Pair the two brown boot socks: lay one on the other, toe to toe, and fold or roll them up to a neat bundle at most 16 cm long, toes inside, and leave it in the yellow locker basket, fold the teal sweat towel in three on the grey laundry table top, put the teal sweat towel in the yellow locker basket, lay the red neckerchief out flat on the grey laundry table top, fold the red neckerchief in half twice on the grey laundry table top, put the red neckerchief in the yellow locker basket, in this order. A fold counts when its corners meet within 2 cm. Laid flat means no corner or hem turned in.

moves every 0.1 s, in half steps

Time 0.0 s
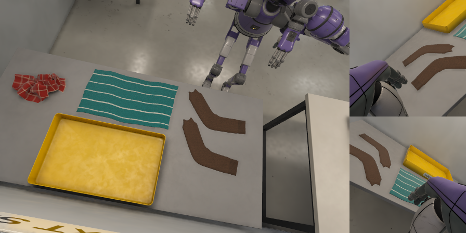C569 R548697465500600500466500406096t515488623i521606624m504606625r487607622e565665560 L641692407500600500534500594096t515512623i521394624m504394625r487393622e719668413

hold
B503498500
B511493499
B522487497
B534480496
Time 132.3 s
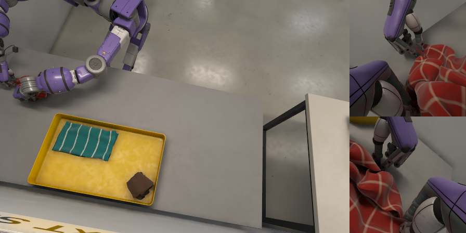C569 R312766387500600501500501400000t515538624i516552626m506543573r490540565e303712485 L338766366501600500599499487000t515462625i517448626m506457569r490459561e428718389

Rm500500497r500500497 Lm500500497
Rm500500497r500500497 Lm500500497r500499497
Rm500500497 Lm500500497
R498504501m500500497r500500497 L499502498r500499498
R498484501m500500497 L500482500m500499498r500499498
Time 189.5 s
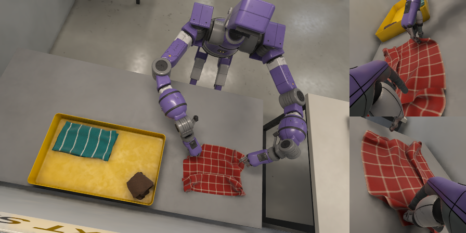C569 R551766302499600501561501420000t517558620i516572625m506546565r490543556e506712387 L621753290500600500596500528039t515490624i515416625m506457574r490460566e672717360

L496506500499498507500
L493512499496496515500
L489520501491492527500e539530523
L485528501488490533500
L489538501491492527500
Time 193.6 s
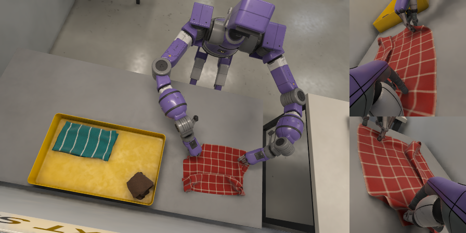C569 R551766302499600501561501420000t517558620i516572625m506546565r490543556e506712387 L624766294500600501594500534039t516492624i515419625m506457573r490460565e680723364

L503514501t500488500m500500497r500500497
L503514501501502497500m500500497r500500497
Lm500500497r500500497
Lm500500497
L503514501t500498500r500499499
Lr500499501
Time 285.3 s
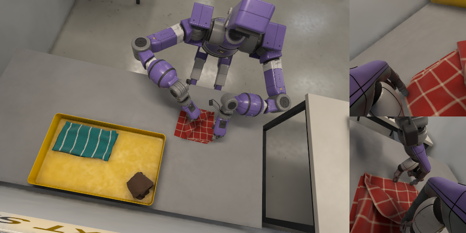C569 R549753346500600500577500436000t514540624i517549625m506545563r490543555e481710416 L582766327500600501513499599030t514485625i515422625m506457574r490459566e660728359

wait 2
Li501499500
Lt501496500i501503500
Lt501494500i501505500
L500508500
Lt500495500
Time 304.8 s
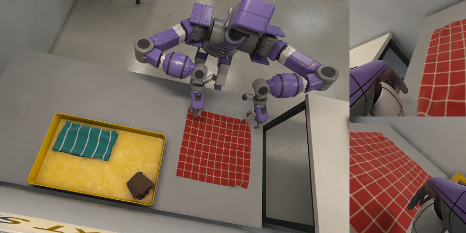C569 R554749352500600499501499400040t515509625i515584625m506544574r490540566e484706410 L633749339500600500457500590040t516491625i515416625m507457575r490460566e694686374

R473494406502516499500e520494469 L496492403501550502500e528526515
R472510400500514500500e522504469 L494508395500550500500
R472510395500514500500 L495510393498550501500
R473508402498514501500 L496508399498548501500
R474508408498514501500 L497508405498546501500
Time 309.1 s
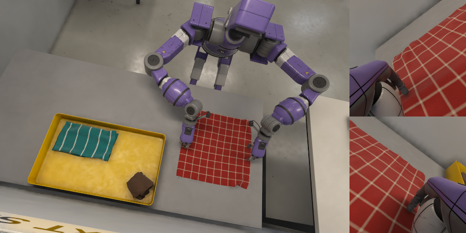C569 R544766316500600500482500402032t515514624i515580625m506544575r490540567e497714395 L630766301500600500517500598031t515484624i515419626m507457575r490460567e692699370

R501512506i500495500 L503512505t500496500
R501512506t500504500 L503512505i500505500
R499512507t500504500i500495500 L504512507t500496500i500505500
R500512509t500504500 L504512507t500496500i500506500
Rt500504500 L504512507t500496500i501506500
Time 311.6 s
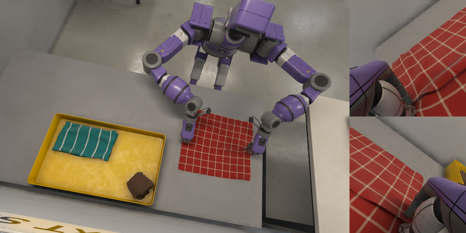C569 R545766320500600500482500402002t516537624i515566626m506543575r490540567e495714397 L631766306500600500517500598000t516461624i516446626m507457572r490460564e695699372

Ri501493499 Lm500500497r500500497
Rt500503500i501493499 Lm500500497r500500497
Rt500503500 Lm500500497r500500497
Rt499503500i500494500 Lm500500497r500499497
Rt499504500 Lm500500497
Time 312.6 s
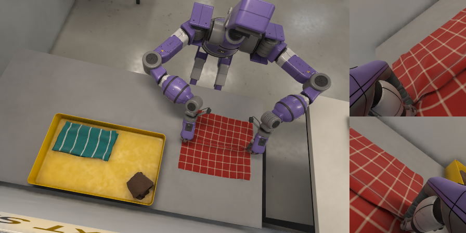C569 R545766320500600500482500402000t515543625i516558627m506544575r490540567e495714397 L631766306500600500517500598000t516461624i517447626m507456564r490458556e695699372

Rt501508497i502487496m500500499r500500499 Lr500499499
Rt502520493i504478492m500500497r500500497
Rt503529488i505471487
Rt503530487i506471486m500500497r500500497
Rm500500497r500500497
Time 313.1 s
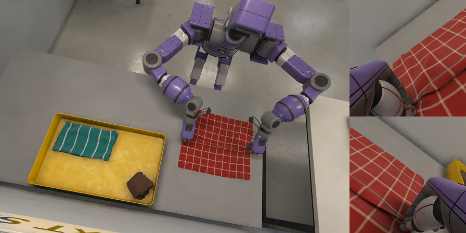C569 R545766320500600501482501402000t515543625i516555627m506544571r490540563e495714397 L631766306500600500517500598000t516461624i517447626m507455563r490457555e695699372

Rm500500497r500500497
Rm500500497r500500497
R498510501t503528488m500500497r500500497
R498508501m500500497
Rm500500497r500501497
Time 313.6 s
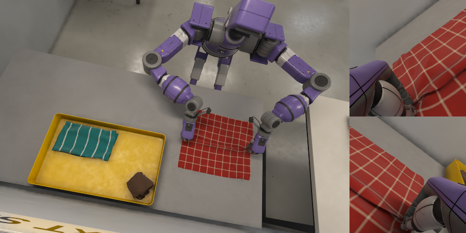C569 R545766321500600501482501402000t515543625i516555627m506544567r490540559e495714397 L631766306500600500517500598000t516461624i517447626m507455563r490457555e695699372

R498506501m500500497
hold
R500504500m500501498r500501499
hold
Rr500502499
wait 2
R498482501 L502490504
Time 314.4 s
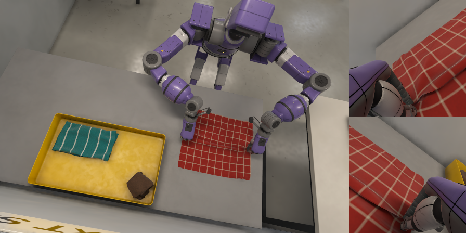C569 R545766321500600501482501402000t515543625i516556627m506545563r490543555e495714397 L631766306500600500517500598000t516461624i517447626m507455563r490457555e695699372

R500454500500500500500 L503462501
R498418492496500502500 L500422491498500501500
R496398484494498501500e502452495 L498396483495500503500e501460506
R494388467487498502500e505448493 L494386467490500503500
R493396450484500504500e515456486 L491396451485500501500
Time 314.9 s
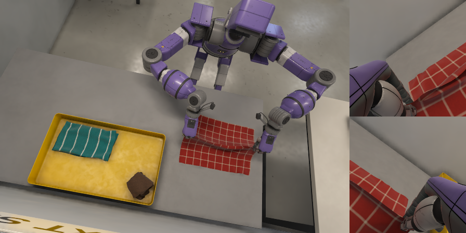C569 R544747318500600498483498402000t515543625i516556627m506545563r490543555e495705396 L631748303499600498517503598000t516461624i517447626m507455563r490457555e695692374

R490400436479500504500e523462479 L487400435479500504500
R488410428478500505500e524468481 L488410428478500505500
R488420419473500505500e528474479 L483422419473500505500
R485434409469500505500 L483434410469500505500
R482456399463500507500 L482456399464500505500
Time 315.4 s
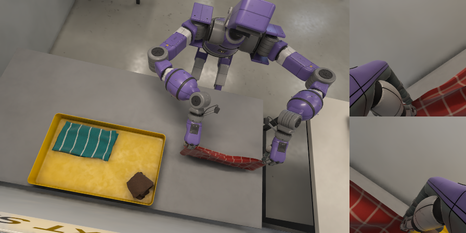C569 R541721295496597474483474405000t515543625i516555627m506545563r490544555e502697390 L626722281495597475517526595000t516461624i517447626m507455563r490457555e687686369

R482478393461500506500 L482478393461500506500
R481494387459500507500 L481494387459498507500
R481504391459500507500e546528468 L481504391461500506500e443536464
R484508412465500506500e543522474 L484508412467500506500e449534470
R489504438475500504500 L490506440475500504500
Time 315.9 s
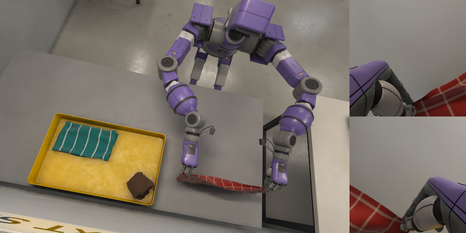C569 R536718267490583445486444418000t515542626i516554626m506545563r490544555e514702382 L621719252490583446514555582000t516461624i517447626m507455563r490457555e673693360

R495502469 L494502467484500504500
R499504489494500501500
hold
hold
hold
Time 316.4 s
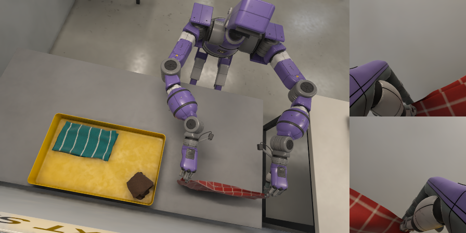C569 R535718263489579440487439422000t515542626i516554626m506545563r490544555e516703381 L621719248489579440513561578000t516461624i517447626m507455563r490457555e670696359

hold
hold
R503514519504500498500 L503510519504500498500
R507528541510500497500 L506522542510500497500
R514536571518500495500 L511530571516500496500
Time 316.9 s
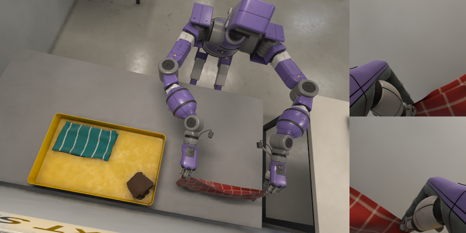C569 R536721267490581442486441420000t515542626i516554626m506545563r490544555e513705383 L621722252490581442514558580000t516461624i517447626m507455563r490457555e674696360

R518538594522500495500 L514534594522500495500e565486532
R518542607527500495500 L518538607527500495500
R518542612529500496500e448496540 L518542612529500494500
R518550607529500496500e455498536 L519552609529500494500
R518558605529500494500e461506533 L518560605529500494500e548498532
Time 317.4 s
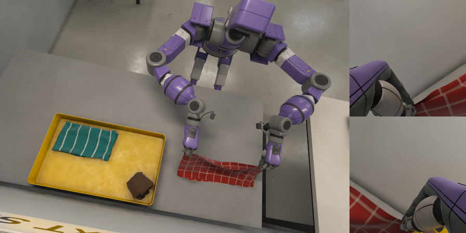C569 R541732295493592461484460410000t515543626i516555626m506545563r490544555e498706393 L626733280494592461516540591000t516461624i517447626m507455563r490457555e691695370

R518566601527500495500e468514530 L517566599527500495500e541502528
R517572599527500495500e471516531 L517572599527500495500e535510529
R517574595527500495500e479516524 L517572595528500497500e533514526
R516574593527500495500 L516574593527500495500e529516526
R517570590525500496500 L517570590525500496500e525514523
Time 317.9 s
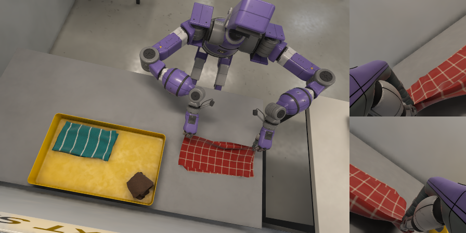C569 R546751321498598482483482403000t515543625i516555626m506545563r490544555e491710401 L631751306497598483517518597000t516461624i517447626m507455563r490457555e701697378

R515562582521500498500 L515564582521500496500
R510548564517500498500 L509546563514500497500
R508532543510500497500 L506532544511500499500
R505524531508500498500 L505524531508500498500
R505520527506500499500 L505520527506500499500
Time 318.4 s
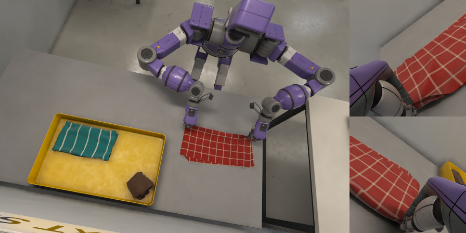C569 R548763337500600495483495402000t515543625i516555626m506545563r490544555e488715405 L633763323500600495517505598000t516461624i517447626m507455563r490457555e705701382

R504512516504500500500 L504512516
hold
L500500500502500499500
R500500500
hold
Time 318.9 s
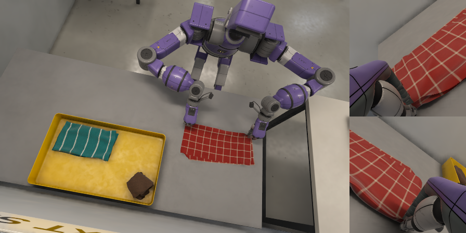C569 R549764340500600497483497402000t515543625i516555626m506545563r490544555e488715405 L634764325500600497517503599000t516461624i517447626m507455563r490457555e705701383

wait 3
L499498498
hold
L500500500
hold
hold
R501478506 L501478506
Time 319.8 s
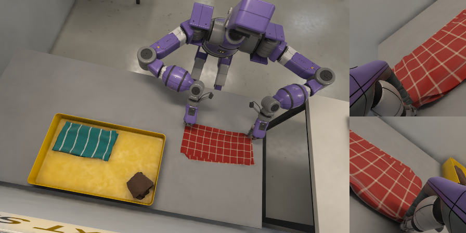C569 R549764340500600497482497402000t515543625i516555626m506545563r490544555e488715405 L634764325500600497517503599000t516461624i517447626m507455563r490457555e705701383

R502454513 L503454514
R504422521e491462505 L503424523
R506400529e496446500 L504402529498500501500
R505386531e496440502 L505386531e514466527
R505386531e500442500 L505386531
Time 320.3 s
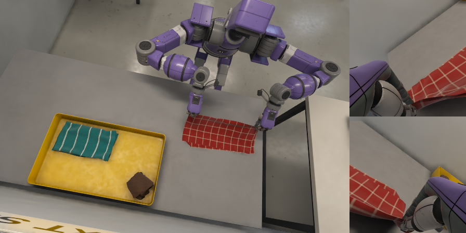C569 R550740346500600496483496402000t515543625i516555626m506545563r490544555e487705406 L635740331499600495517505598000t516461624i517447626m507455563r490457555e709696388

R505384527500498500500e504442500 L504384529500502500500
R506382529e507440501 L506384530e501484506
R506382529498500501500e510436502 L506380529500500500500e495488494
R504394521 L505396522500500500500e490486489
R498458487 L497458490e488490486
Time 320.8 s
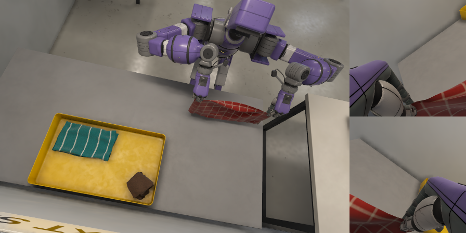C569 R551711352499600494483494402000t514543625i516555626m506545563r490544555e488690406 L636712338499600494517506598000t516461624i517447626m507455563r490457555e709690389

R492520453498500501500 L491520451497500499500
R485554418 L484552416
R483556401496500500500 L483552401496500502500
R483554396494500501500 L483552396494500501500
R482556395492500502500e518530473 L482554393492500502500e465512457
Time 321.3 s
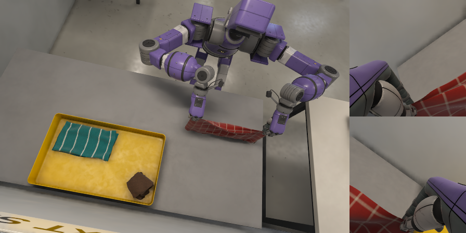C569 R547724329499600492483492402000t514543625i516555626m506545563r490544555e491697401 L632724315499600492518508598000t516461624i517447626m507455563r490457555e703693381

R482560399489500501500e520530474 L482560399490500503500
R482568402489500501500e518536478 L484568403487500502500
R484576407487500502500 L484576407487500502500
R485580409486500503500 L484578407487500502500
R484580412486500503500 L484578412486500503500
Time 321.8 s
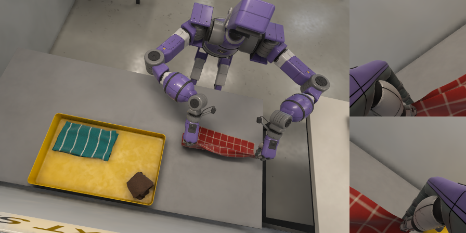C569 R543742304497599483483483403000t515543625i516555626m506545563r490544555e498706394 L627742289497599483517517597000t516461624i517447626m507455563r490457555e693700371

R484580412487500502500 L484580412486500503500
R485576418487500502500e537538475 L485576418487498502500t502476490e452536468
R487570426487500502500 L487570426487498502500e452532471
R491554446489500501500 L491552446
R494540465 L495538464494500501500
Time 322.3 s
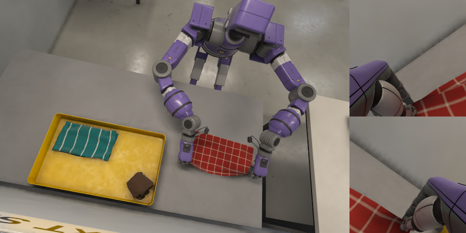C569 R540759285496597475484475405000t514543626i516554626m506545563r490544555e507716387 L624759271496597475516525595000t516461624i517447626m507455563r490457555e681709363

R496530475494500501500 L495528473494500501500
R498526479 L495526478
R498516487 L498516487
R499504494498500501500 L499506494498500501500
hold
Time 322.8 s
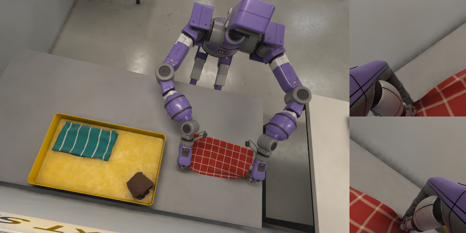C569 R539764281495596473484473405000t514543626i516554626m506545563r490544555e511719385 L623764267495596473516528595000t516461624i517447626m507455563r490457555e677712361

R500500500
hold
Rt503527489i505472488 L501500502t501477490i504524488r500500501
R500498500t502512495i503487494m500500502r500498503 L501498502t500491495i501510495m500500503r500501503
R500496500t501487500i500510500m500500506r500497506 L500494500t499512500i499488500m500502507r500502508
R500494500t500475499i498523499m500497509r500499506 Lt499523500i499477500m500501507r500501507
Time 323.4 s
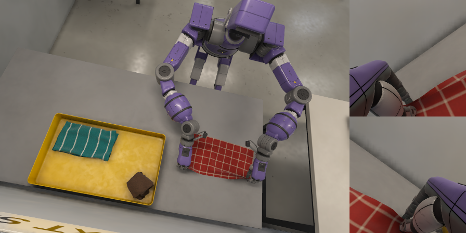C569 R539763281495596473484473405000t515541625i517555626m506545565r490541558e511719385 L624763267495596473516528595000t516462623i516446625m507456566r490458559e677712361

R500494500t500476499i497524499m500499508r500498507 L500494500t499526501i499478500r500501506
R500494500t499482499m500500505r500499505 L500494500t499515500i499484499m500500502r500501504
R500494500i500506499m500501503 L500494500t500505500m499500504
R500494500t500497500i500501500 L500494500i500497500
R501488502 L500488500
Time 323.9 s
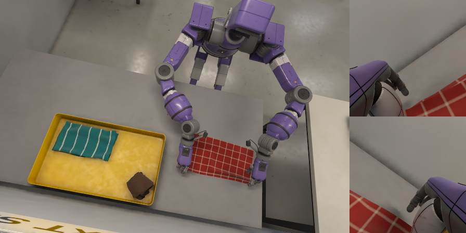C569 R539762282495596473484473405031t515515624i515579625m506544574r490540566e510718385 L624762267495596473516528595031t515485624i515421625m506457574r490460566e677711361

R500472504504496500500 L502472504504500498500
R503456514511486499500 L505456513510502497500
R510448538515470499500 L513450529514504497500
R517450556517456498500e455462527 L520452544518506495500e528462515
R522464570516448501500 L526466552518508495500e538470521
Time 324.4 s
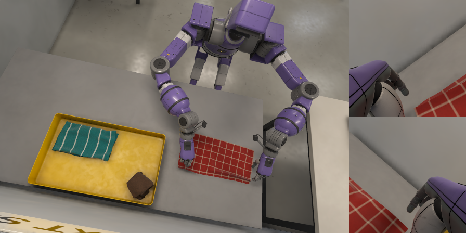C569 R542750291501599483508483402031t515515625i515579625m506544574r490540566e504711388 L627750274497599483520517596031t515485624i515421625m506457574r490460566e681705363

R524476573514444502500 L525482554516508496500e539480523
R526488574515442504500 L524492553514508497500e536488522
R526492574513442504500 L523494549513508498500e534490523
R528502573511444504500 L521500546512508496500
R530508572511442504500 L518504545510506497500
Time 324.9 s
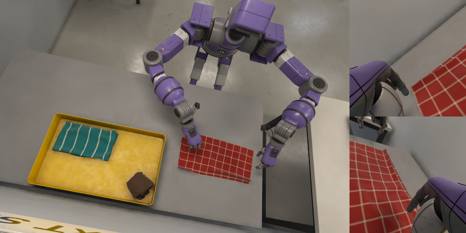C569 R549748311502600494556494418031t515515625i515579625m506544574r490540566e496709396 L633749288499600494527506596031t515485624i515421625m506457574r490460566e691701369

R531512570509444504500 L515508539508506498500
R527512562507448505500 L515508535508506498500
R523510549506460504500 L512506528506504499500
R515510535504472503500 L505504520504502500500
R508506516503486501500
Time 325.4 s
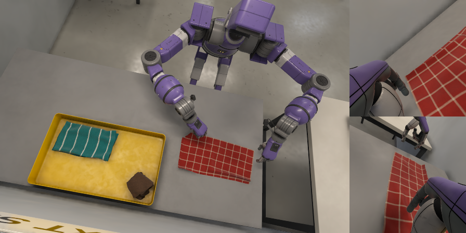C569 R555750324500600499582500443031t515515625i515579625m506544574r490540566e494712397 L636750296500600499531501595031t515485624i515421625m506457574r490460566e696702373

hold
hold
R500500500
R502504499500498500500t500497500i500503500 L500504500t500503500i500497500
R510514497500488500500 L499514498502500499500
